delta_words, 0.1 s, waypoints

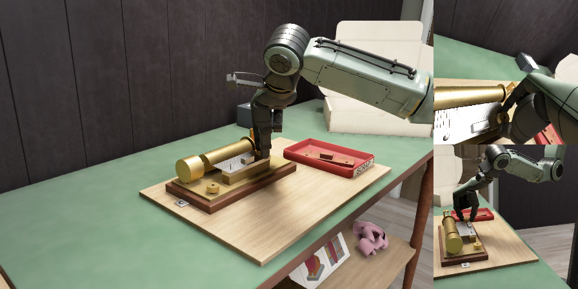R 102 295 790, 0 100 0, -2 0 100, 9, tips 15 36 148, 23 75 150, 8 54 75, -13 52 67. Camera 386, 0 34 94, 100 0 0

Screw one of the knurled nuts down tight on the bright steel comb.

R right 1 near 1 tipaway 0 open 4t501497500i499503500m500500501r500500500
